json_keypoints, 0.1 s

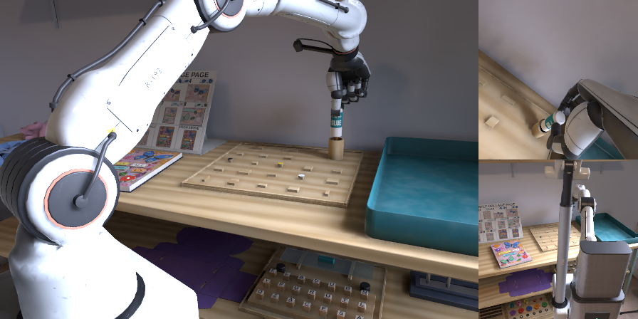R 860 37 137, 1 0 -100, 94 35 0, 14, tips 25 41 154, 25 89 156, 9 64 89, -15 61 79, -31 60 72. Base. Camera -88 -465 353, 69 66 -31, 68 -73 -4
{"arm": {"points": [859.2, 36.9, 257.4, 844.1, 30.6, 137.3, 875.7, 42.4, 137.5], "thumb": [25.3, 41.2, 154.4], "index": [24.9, 88.6, 155.7], "middle": [9.1, 64.0, 88.9], "ring": [-14.7, 61.1, 79.2], "little": [-31.4, 59.7, 72.3]}, "base": [0.0, 0.0, 0.000]}

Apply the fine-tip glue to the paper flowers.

{"arm": {"points": [859.0, 36.6, 252.3, 850.4, 32.8, 132.2, 869.1, 39.8, 132.3], "thumb": [26.1, 48.3, 151.8], "index": [26.3, 80.9, 152.3], "middle": [9.2, 64.0, 88.8], "ring": [-15.1, 61.6, 78.7], "little": [-30.3, 58.9, 72.1]}}
